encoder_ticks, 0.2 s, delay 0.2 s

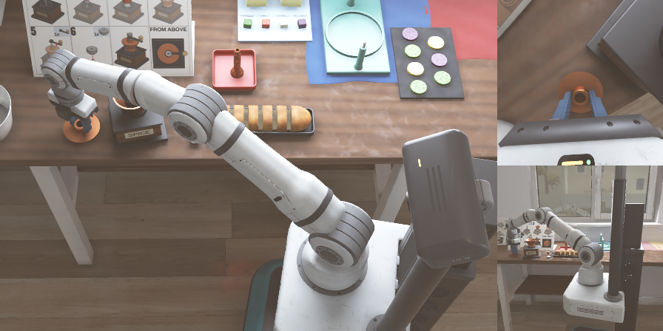R joints 20 55 55 0 70 -88, 726 -245 26, 0 0 -100, -93 37 0, 33. Torso joints 355. Base. Camera 185 652 1533, 6 -49 -87, -99 -16 2
2278,2676,2675,2048,2843,1043,33,355,0,0,2048

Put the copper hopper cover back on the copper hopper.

2278,2664,2652,2048,2879,1043,0,355,0,0,2048
